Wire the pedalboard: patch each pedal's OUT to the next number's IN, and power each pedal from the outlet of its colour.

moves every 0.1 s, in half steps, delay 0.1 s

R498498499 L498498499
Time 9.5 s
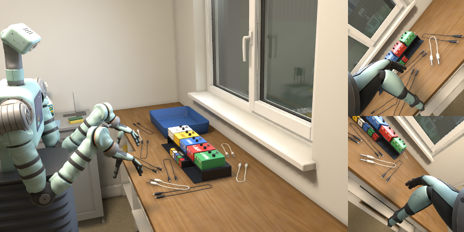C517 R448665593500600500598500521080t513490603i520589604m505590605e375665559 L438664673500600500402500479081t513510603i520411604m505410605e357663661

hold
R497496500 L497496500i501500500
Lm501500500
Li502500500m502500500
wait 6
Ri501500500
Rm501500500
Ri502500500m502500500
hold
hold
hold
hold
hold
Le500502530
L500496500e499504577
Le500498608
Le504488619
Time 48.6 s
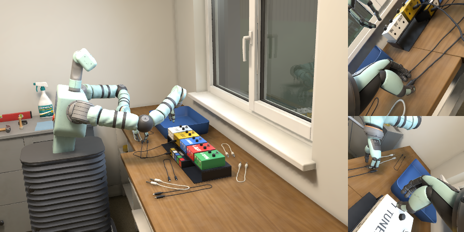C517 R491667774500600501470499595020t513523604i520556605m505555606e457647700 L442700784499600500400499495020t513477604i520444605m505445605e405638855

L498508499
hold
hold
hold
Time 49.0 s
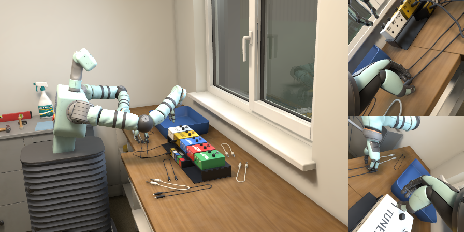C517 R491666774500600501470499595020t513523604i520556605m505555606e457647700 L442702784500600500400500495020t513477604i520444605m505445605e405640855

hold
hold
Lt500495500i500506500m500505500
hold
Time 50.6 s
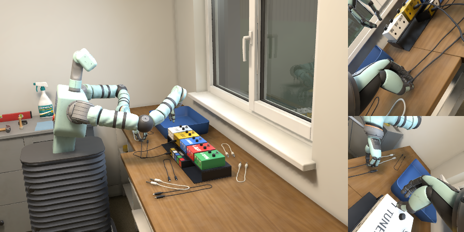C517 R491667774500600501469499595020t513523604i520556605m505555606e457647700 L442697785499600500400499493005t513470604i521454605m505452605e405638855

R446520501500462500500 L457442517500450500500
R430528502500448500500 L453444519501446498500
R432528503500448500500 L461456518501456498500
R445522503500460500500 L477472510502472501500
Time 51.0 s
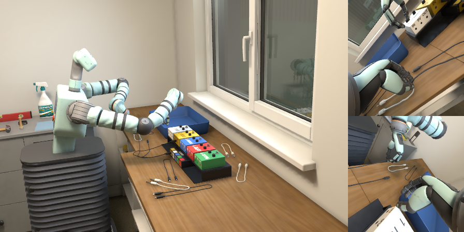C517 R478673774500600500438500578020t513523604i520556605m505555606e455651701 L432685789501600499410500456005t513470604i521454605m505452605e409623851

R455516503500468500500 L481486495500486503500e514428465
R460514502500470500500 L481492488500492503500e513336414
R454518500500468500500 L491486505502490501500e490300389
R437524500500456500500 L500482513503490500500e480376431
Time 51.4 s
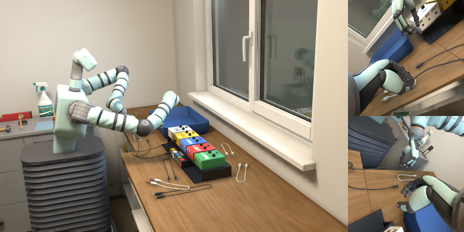C517 R470677775500600500423500563020t513523604i520556605m505555606e454653702 L429684788500600499414499449005t513470604i521454605m505452605e412605841

R422532503500444500500 L500488507e489460479
R421534507499440502500
R428530508497444500500
R445522503498458499500
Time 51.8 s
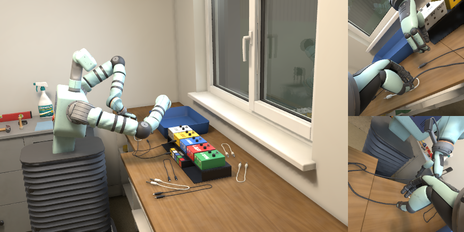C517 R454684775500600500404500527020t513523604i520556605m505555606e453657706 L430682790500600500416500446005t513470604i521454605m505452605e409588831

R460514499500472500500
hold
R493498500500496500500
hold
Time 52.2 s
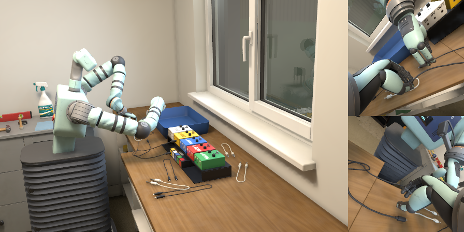C517 R447687776500600500400500510020t513523604i520556605m505555606e452658709 L429682790500600500416500446005t513470604i521454605m505452605e409588831

hold
hold
R505508514500488500500
R512520530500472500500
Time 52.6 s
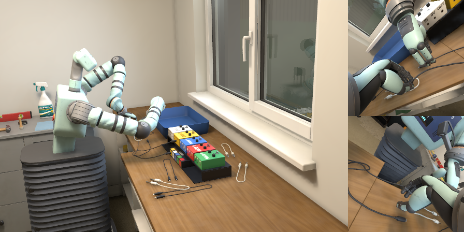C517 R447688776500600500400500508020t513523604i520556605m505555606e452658709 L430682790500600500416500446005t513470604i521454605m505452605e409588831

R517530543500460500500
R519536550500456500500e478472594
R513540538501466498500e477480576
R505542519501480498500e479494547
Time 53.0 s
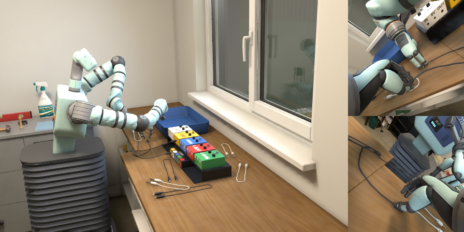C517 R451695786499600500402499479020t513523604i520556605m505555606e449654725 L430682790500600500416500446005t513470604i521454605m505452605e409588831

R501532506e486502525
R498520499501498498500e493504510
R498510496
hold
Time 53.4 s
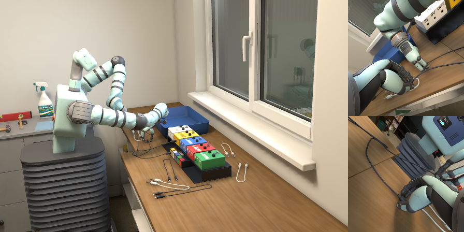C517 R452702787499600500404499473020t513523604i520556605m505555606e446654731 L429682790500600500416500446005t513470604i521454605m505452605e409588831

R498500499m500501500
hold
Rt500502500i500497500m500497500
Rt500504500i500495500m500495500
Ri500494500
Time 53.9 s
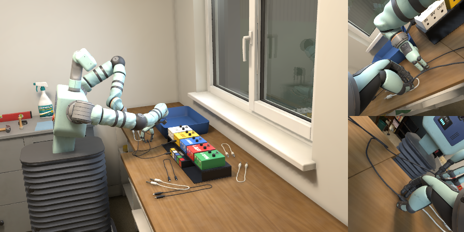C517 R452702787500600500404500473019t513524604i520556606m505554605e446654731 L429682790500600500416500446005t513470604i521454605m505452605e409588831

Rt500504500i500493500m500495500
Rt500504500i500493499m500495500
Rt500504500i499492499m500495500
Rt500499500i499492499m500499499
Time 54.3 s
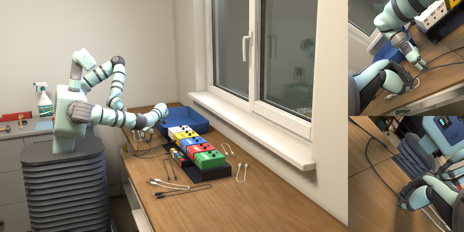C517 R452702787499600500404499473009t513528605i521550606m505549606e446654731 L429682790500600500416500446005t513470604i521454605m505452605e409588831

Ri499494500
Rt500507498i499497499m500496498
Rt501516495i499495497m500493497
R501498498t502522492i498492496m499490496
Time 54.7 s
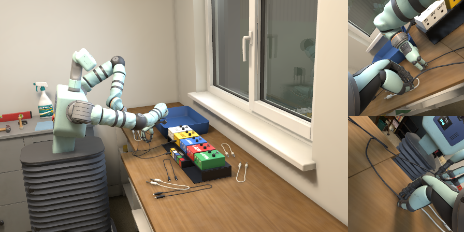C517 R452702787499600500404499473006t513528604i520547606m506548605e446654731 L429682790500600500416500446005t513470604i521454605m505452605e409588831

R500476497t502520493
R500450497500506500500 L497494500
R497422498500524500500t502518493i498491496 L491480511
R495406496500544500500m500490495 L488464526
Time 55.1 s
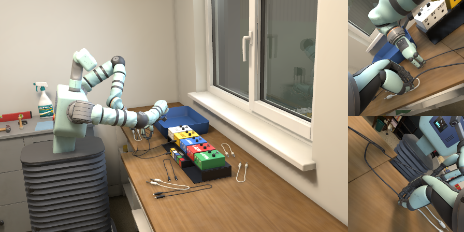C517 R452695787499600500403499477005t513530604i520547606m505548605e447651729 L429682791500600500416500446005t513470604i521454605m505452605e409588831

R499402489500554500500 L495446539498508499500
R503410477500560500500 L508440542500520500500
R505430454499562502500 L534454524500534500500
R508450431500562503500 L561476499500548500500
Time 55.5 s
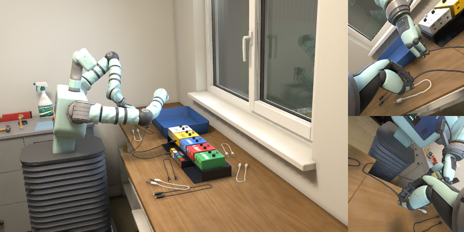C517 R453675784501600500402501519005t513530604i520547605m506548605e455644717 L430671798500600499410500456005t513470604i521454605m505452605e398583845

R512470409500560503500 L575488485501556498500
R515484395500560503500 L577492481501556498500
R516488391499560502500e481512364 L576494480498556499500
R513488391499560502500 L574494479498556499500
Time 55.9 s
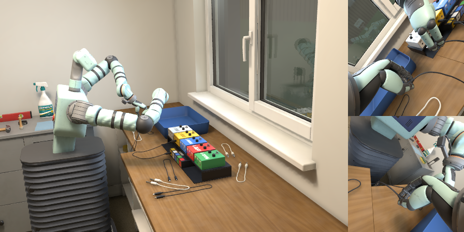C517 R456670764500600500420500561005t513530604i520547605m506548605e457644689 L447669796499600500400499495005t513470604i521454605m505452605e394590855

R511488397499558502500 L573494481498558499500
R513488404498554503500 L573494481498558499500
R510490425499542502500 L572494482498554499500
R506494446499528502500 L568496484498548499500
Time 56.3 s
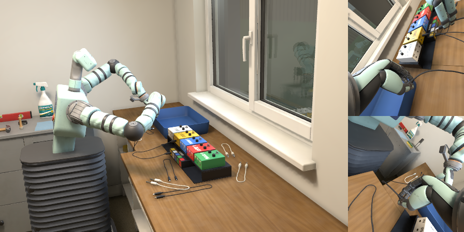C517 R459668742499600500452500588005t513530604i520547605m506548605e448643660 L463667792499600500407499537005t513470604i521454605m505452605e398596856

R504496472497514500500 L553496487497538498500
L535496491497528498500
L515498497500516497500
hold
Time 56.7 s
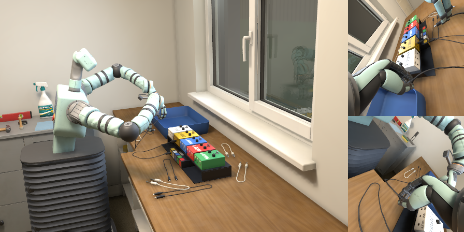C517 R460667737499600499461500592005t513530604i520547605m506548605e444640652 L474667790499600499420500559005t513470604i521454605m505452605e403603853

R496496499500500500500 L497496498
hold
R497498500
R498498499 L501498498
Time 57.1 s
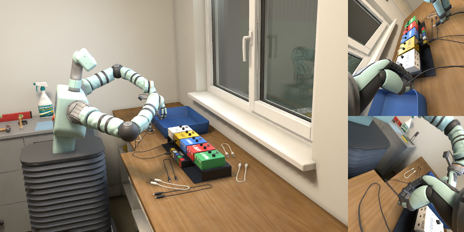C517 R460667737499600499461500592005t513530604i520547605m506548605e444640652 L474667789500600499420500560005t513470604i521454605m505452605e404604853

R509500479500502500500 L513498487
R519502456 L526496470500502500500
R530506432501504498500 L540496455e539514449
R535514418501504498500 L546496450502504501500e541516441
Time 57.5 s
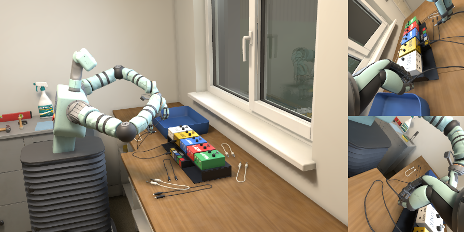C517 R463668731499600500462500592005t513530604i520547605m506548605e441640649 L478667785500600499421500561005t513470604i521454605m505452605e407605849

R537536422501504498500 L537496458
R537558435i498492497m499489494 L528496471500502497500
R530576458 L513496487
R526586477
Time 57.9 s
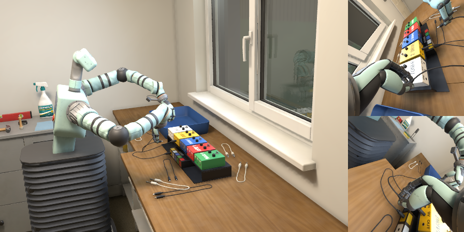C517 R472679715500600501464499593005t513530604i520547605m506547605e434641641 L487667777499600500422500563005t513470604i521454605m505452605e414608839

R527580488
R528564496
R530540503500502497500
R527520508
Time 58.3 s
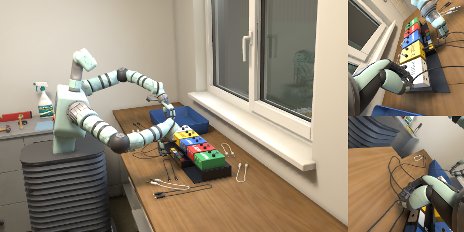C517 R478695712499600501464499593005t513530604i520547605m506547605e433650643 L487667777500600500422500563005t513470604i521454605m505452605e414608839

R515506507
R504498505
L497496500
hold
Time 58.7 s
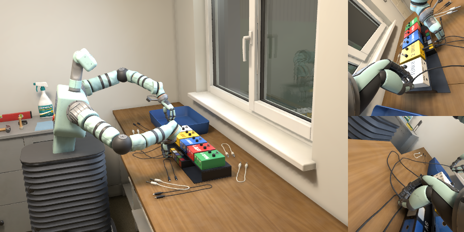C517 R481697713500600501465499594005t513530604i520547605m506547605e435653647 L487667777500600500422500563005t513470604i521454605m505452605e414608839

hold
hold
L498498503
R498494503 L496498505
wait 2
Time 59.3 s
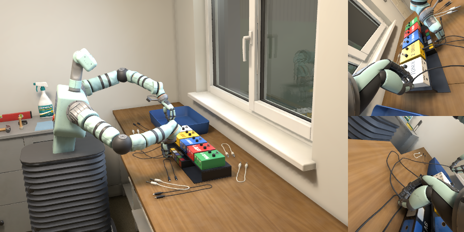C517 R481697714500600501465499594005t513530604i520547605m506547605e435653647 L487667777500600500422500563005t513470604i521454605m505452605e414608839

hold
R502498501499500502500
R506498502
R508496503497500500500
R508496503
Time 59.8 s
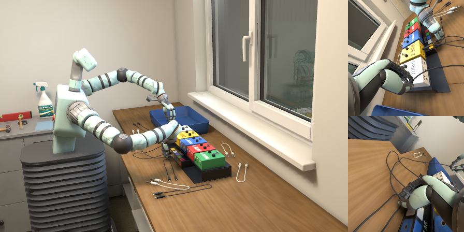C517 R482697714500600500465499594005t513530604i520547605m506547605e436653648 L487667777500600500422500563005t513470604i521454605m505452605e414608839

R508496503
R508496503
R508496503
hold
